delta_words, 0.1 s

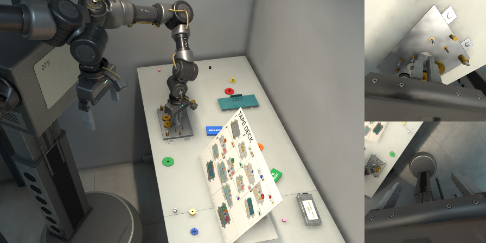R -202 677 694, 0 100 0, -40 0 -92, 110. L -12 1194 1163, 0 100 0, -69 0 -72, 10. Base. Camera 1231, 1 72 70, 100 -1 0

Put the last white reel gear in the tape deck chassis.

R right 1 away 1 L down 1 tipaway 0 open 15 B500500500
